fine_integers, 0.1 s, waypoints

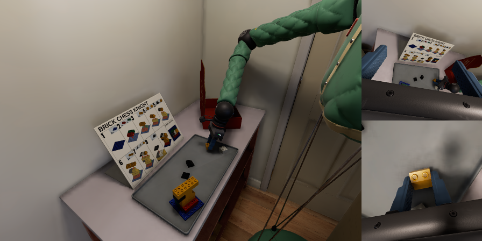R 546 -39 857, 24 17 -96, 60 -80 0, 30. L 608 541 1471, 65 -41 -64, -15 -89 42, 110. Camera 264 651 1437, 48 -72 -50, -85 -53 -4
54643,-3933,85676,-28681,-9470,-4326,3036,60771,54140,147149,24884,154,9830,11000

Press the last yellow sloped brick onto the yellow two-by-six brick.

53985,-1051,89275,-28663,-9469,-4253,1,60739,54142,147145,24883,144,9844,11000
